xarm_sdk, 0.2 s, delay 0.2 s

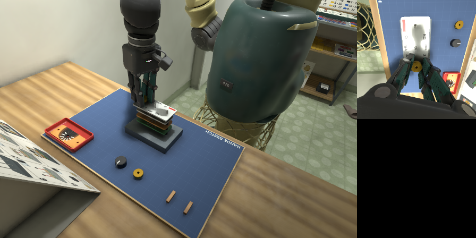R 609 -42 938, 0 0 -100, 99 -11 0, 22. Camera 927 346 1291, -59 -47 -65, -68 73 10
arm.set_servo_cartesian([609.5, -42.5, 937.7, -180.0, -0.2, 83.8])
arm.set_gripper_position(165)

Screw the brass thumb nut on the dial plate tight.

arm.set_servo_cartesian([609.6, -42.7, 936.6, -180.0, -0.2, 83.9])
arm.set_gripper_position(281)
